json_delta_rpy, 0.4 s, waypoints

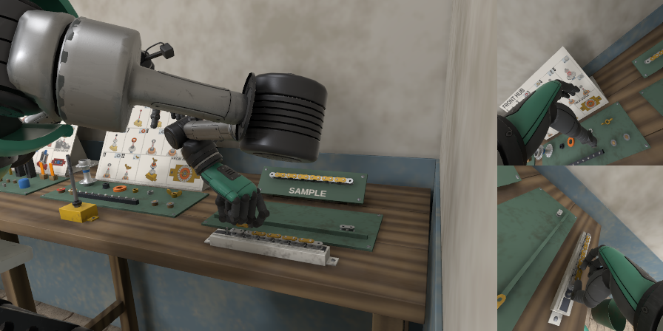R 402 -271 43, 0 0 -100, -5 -100 0, 13, tips 17 27 107, 17 66 108, 6 44 64, -10 41 58, -22 41 52. L 589 24 223, 0 0 -100, -100 0 0, 96, tips 15 12 123, 21 -106 124, 4 -106 125, -13 -107 122, -28 -104 102. Base. Camera -210 -598 370, 86 43 -28, 43 -90 -6

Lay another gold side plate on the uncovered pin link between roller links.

{"right": {"position": {"x": -6.1, "y": -2.0, "z": -1.8}, "rotation": {"roll": -0.2, "pitch": -0.1, "yaw": -0.7}, "grip": 0.00, "thumb": {"thumb_x": 0.1, "thumb_y": 3.9, "thumb_z": -2.1}, "index": {"index_x": 0.5, "index_y": -4.7, "index_z": -1.9}, "middle": {"middle_x": 0.0, "middle_y": 1.2, "middle_z": -1.2}, "ring": {"ring_x": -0.5, "ring_y": 0.8, "ring_z": -0.8}, "little": {"little_x": 0.2, "little_y": 0.4, "little_z": -0.4}}, "left": {"position": {"x": 0.3, "y": 0.0, "z": 0.3}}, "base": {"forward": -0.1, "left": 0.1, "turn_left": 0.0}}
